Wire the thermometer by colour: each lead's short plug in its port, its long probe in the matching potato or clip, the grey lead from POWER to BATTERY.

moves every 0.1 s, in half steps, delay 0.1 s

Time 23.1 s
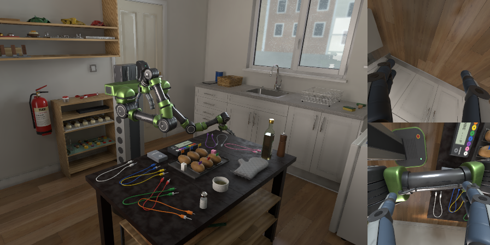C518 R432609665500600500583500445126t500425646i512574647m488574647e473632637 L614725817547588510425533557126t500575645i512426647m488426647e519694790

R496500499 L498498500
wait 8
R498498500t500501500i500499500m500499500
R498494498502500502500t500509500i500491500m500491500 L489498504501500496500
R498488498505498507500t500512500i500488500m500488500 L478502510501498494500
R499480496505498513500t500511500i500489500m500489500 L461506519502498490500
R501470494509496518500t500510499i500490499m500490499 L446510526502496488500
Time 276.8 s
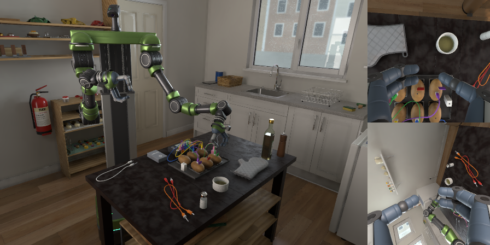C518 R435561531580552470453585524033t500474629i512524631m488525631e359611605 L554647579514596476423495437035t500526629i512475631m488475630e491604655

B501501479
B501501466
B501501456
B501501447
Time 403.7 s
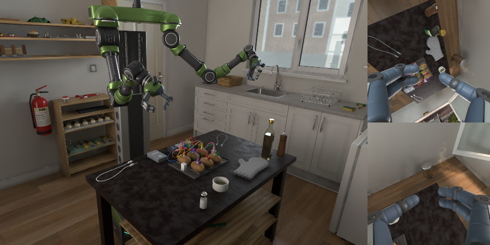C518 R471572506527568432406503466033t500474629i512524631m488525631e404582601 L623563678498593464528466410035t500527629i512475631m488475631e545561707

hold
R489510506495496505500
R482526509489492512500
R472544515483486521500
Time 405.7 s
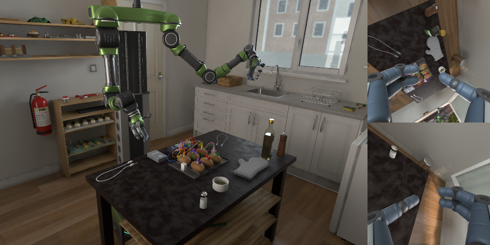C518 R449618530535559427470433432033t500474629i512524631m488525631e386592633 L623562678498593464528466410035t500527629i512475631m488475631e545561707

R466572556499462522500
R466570558499462522500
R467568561502462521500
R466570565504460519500
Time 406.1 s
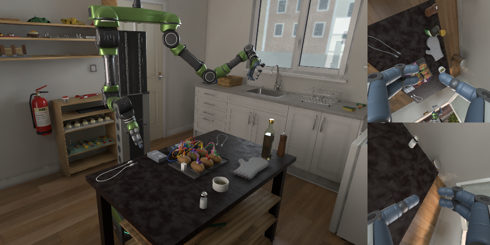C518 R444631540543564436496430428033t500474629i512524631m488525631e383592640 L623562678498593464528466410035t500527629i512475631m488475631e545560707

R466570566506460520500
R465568568507458518500
R465566570509458516500
R463566572511458515500
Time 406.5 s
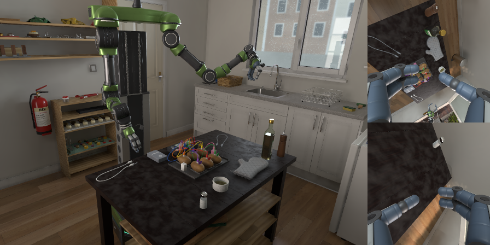C518 R438643552550571450522434429033t500474629i512524631m488525631e380592646 L623562678498593464528466410035t500527629i512475631m488475631e545560707

R464564574512460513500
R464564576514460511500
R463562578514460509500
R463560580517458508500
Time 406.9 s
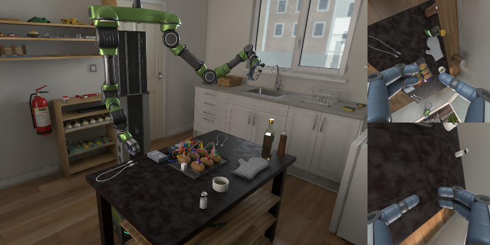C518 R432655565554578468544441432033t500474629i512524631m488525631e379592650 L623562678498593464528466410035t500527629i512475631m488475631e545560707

R463556580517458506500
R463554582520460504500
R463552582522460504500
R463550582522462502500
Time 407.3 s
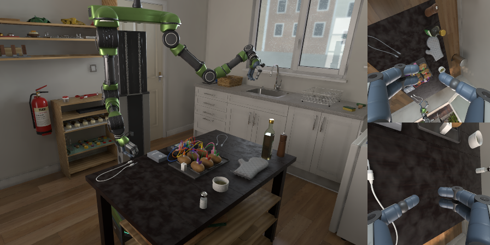C518 R426665580557582491562450440033t500474629i512524631m488525631e378591654 L623562678498593464528466410035t500527629i512475631m488475631e545560707

R463546582524462501500
R462544584525464497500
R462540584525464497500
R462538584527464495500
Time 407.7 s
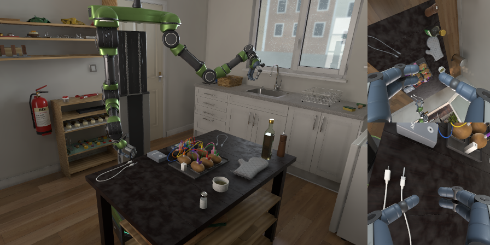C518 R420674595556581516575458449033t500474629i512524631m488525631e378591655 L623562678498593464528466410035t500527629i512475631m488475631e545560707

R463536582528466494500
R463532580530468492500
R464530576530470492500
R468522565528474494500
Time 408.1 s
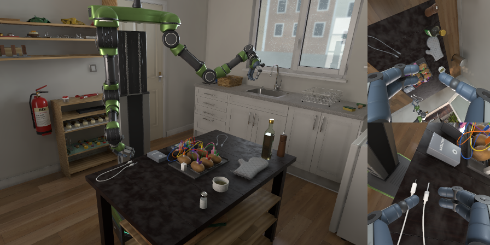C518 R413680610554574540583462459033t500474629i512524631m488525631e379591654 L623562678498593464528466410035t500527629i512475631m488475631e545560707

R475518552524480495500
R483510531515488497500
hold
hold
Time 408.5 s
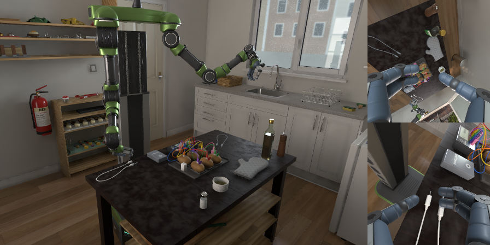C518 R410682618550566555586465463033t500474629i512524631m488525631e380592651 L623562678498593464528466410035t500527629i512475631m488475631e545560707

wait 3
R498500500
hold
R498502500
hold
R498500500
hold
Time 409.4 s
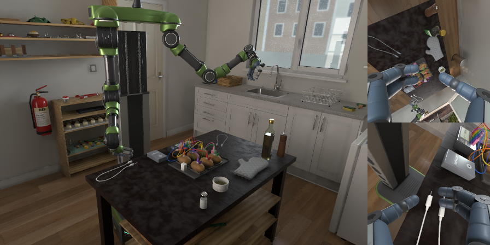C518 R410683618550566556586465464033t500474629i512524631m488525631e380592651 L623562678498593464528466410035t500527629i512475631m488475631e545560707

hold
R504512499t500505500i500495500m500495500
R509524498500500498500
R513532495i500495500m500495500
R513534495t500502499i500498499m500498499
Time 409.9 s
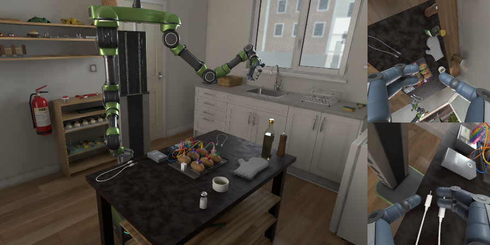C518 R411685618550566556586465464026t500478629i512521631m488521631e381592649 L623562678498593464528466410035t500527629i512475631m488475631e545560707

R509536496t500509495i500494497m500493497
R504534499t500503499i500498499m500498499
R500528498500502500500t500508497i500494498m500494498
R498520500t500499502i500500501m500500501
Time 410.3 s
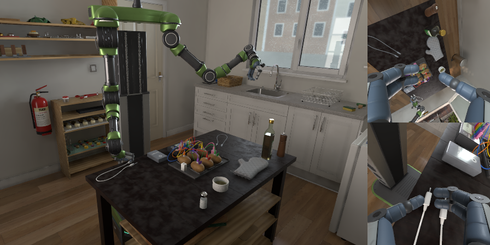C518 R413692617551565556586465463015t500484627i512516629m488517629e382592642 L623562677498593465528466410035t500527629i512475631m488475631e545560707

R498512500t500506498i500495499m500495499
R498508502500500500500t500501503i500497502m500497502
R498506500
Rt500501503i500497502m500497502
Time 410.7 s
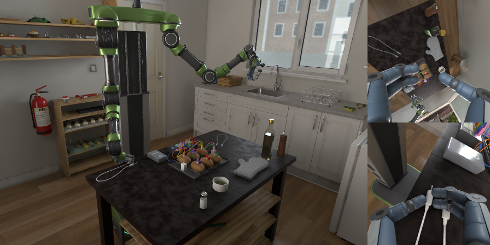C518 R413694617551565556586465463008t500487627i512513629m488513629e383592641 L623562678498593464528466410035t500527629i512475631m488475631e545560707

R498502500t500503501i500496500m500496500
Rt500504501i500495500m500495500
Rt500499500i500495500m500499500
Ri500495500
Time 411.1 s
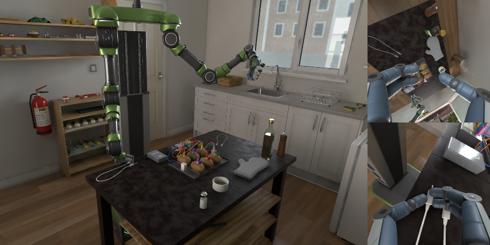C518 R413694617551565556586465463004t500489630i512509630m488512631e383592640 L623562678498593464528466410035t500527629i512475631m488475631e545560707

Rt500506496i500497498m500495498
Rt500515490i500492494m500489494
Rt500521484i500488490m500483490
Rt500518486i500488492m500481489
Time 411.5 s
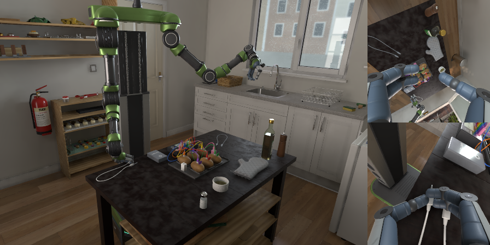C518 R413694617551565556586465463000t500493626i512501626m488513630e383592641 L623562678498593464528466410035t500527629i512475631m488475631e545560707

Rt500516488m500480488
Rt500515490i500493496
hold
R498500500
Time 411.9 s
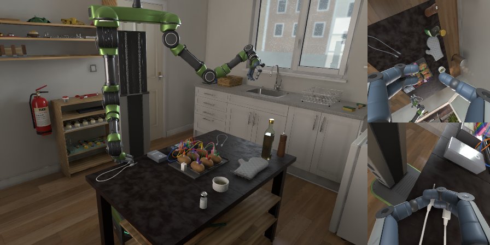C518 R413694617551565556586465463000t500494626i512499626m488513630e383592641 L623562678498593464528466410035t500527629i512475631m488475631e545560707

R500492500498500498500
R500482500495498497500
R500468502491498496500t500513491i500494496
R500458502487498495500t500510494i500497498m500482489
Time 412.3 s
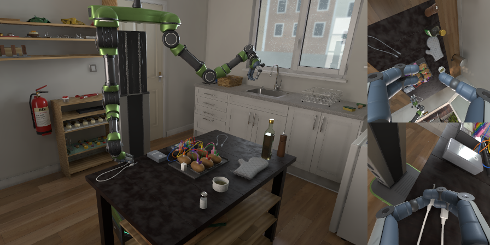C518 R413692617551566555586463464000t500494626i512499626m488513631e382592642 L623562677498593465528466410035t500527629i512475631m488475631e545560707

R503446505478500496500t500507497i500499499m500485491
R511438508472506498500t500504499i500501501m500487493
R524440513465514501500t500505498i500500499m500486492
R537450518465520503500t500508495i500498498m500485490
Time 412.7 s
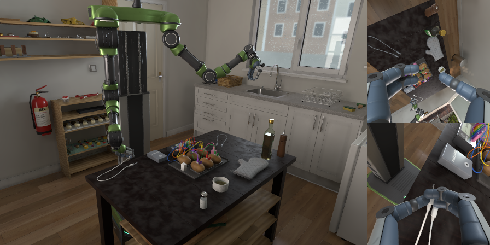C518 R415682618553574542585457469000t500493628i512501627m488513631e376590660 L623562678498593464528466410035t500527629i512475631m488475631e545560707

R547464522469528502500t500510493i500496496m500483489
R552476525473532501500t500512492i500494496m500482488
R554484525480536498500t500514490i500493495m500480486
R556490526484538497500t500515489i500492494m500478485
